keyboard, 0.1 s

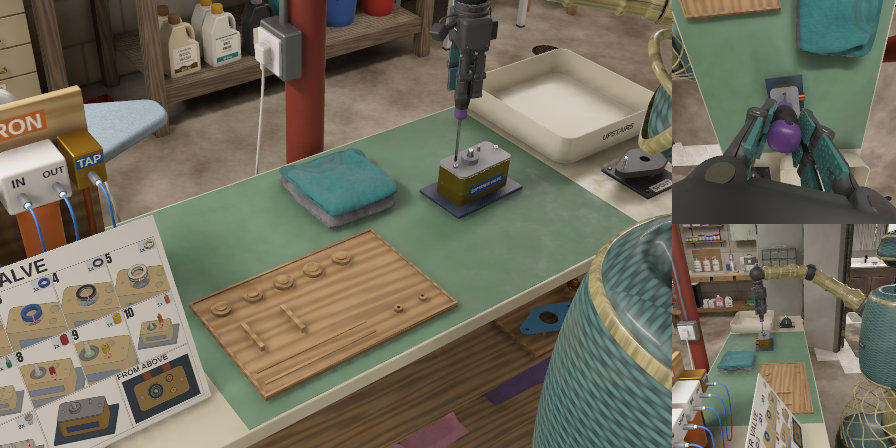R 265 772 1476, 4 100 0, -24 1 97, 31. Base. Camera 1043, 2 60 80, 100 -3 0

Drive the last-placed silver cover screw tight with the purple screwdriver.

> r1 q12 x9
